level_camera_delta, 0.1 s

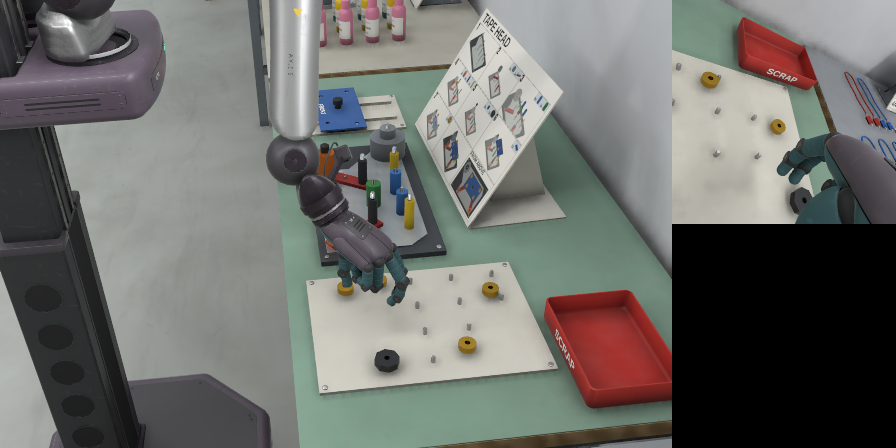R 27 762 917, -1 100 0, 89 1 -46, 63, tips 15 8 124, 23 86 125, 6 86 125, -10 40 66, -21 39 60. Base. Camera 845, -2 57 82, 100 3 0

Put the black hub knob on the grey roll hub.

R514518444499512500499t500500500i501500501m500500500l500500500 B500500500
